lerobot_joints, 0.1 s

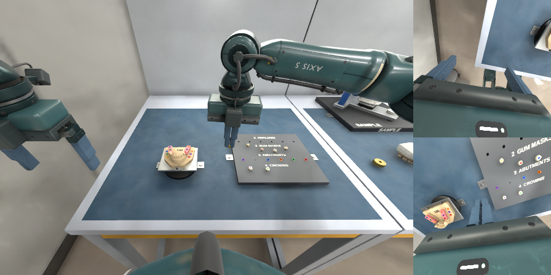R joints 103 25 -87 100 -76 96 -96, 419 -60 81, -1 0 -100, -14 -99 1, 3. L joints -7 125 26 128 -53 81 -134, 311 277 124, 0 0 -100, 0 -100 0, 110. Torso joints 273. Base. Head 0 40. Camera 114 0 351, 77 0 -64, 0 -100 0
{"right_j1.pos": 103.1, "right_j2.pos": 25.3, "right_j3.pos": -87.4, "right_j4.pos": 100.4, "right_j5.pos": -76.1, "right_j6.pos": 96.3, "right_j7.pos": -95.9, "right_grip.pos": 3, "left_j1.pos": -7.5, "left_j2.pos": 124.8, "left_j3.pos": 26.1, "left_j4.pos": 128.3, "left_j5.pos": -53.1, "left_j6.pos": 80.7, "left_j7.pos": -134.3, "left_grip.pos": 100, "t1.pos": 273.3, "forward.pos": 0.0, "left.pos": 0.0, "turn_left.pos": 0.0, "pan.pos": 0.1, "tilt.pos": 39.9}

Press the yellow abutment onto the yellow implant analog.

{"right_j1.pos": 103.6, "right_j2.pos": 17.1, "right_j3.pos": -85.9, "right_j4.pos": 94.7, "right_j5.pos": -75.4, "right_j6.pos": 96.9, "right_j7.pos": -98.1, "right_grip.pos": 0, "left_j1.pos": -7.4, "left_j2.pos": 124.7, "left_j3.pos": 26.1, "left_j4.pos": 128.3, "left_j5.pos": -53.1, "left_j6.pos": 80.7, "left_j7.pos": -134.3, "left_grip.pos": 100, "t1.pos": 273.4, "forward.pos": -0.1, "left.pos": -0.1, "turn_left.pos": 0.0, "pan.pos": 0.1, "tilt.pos": 39.9}
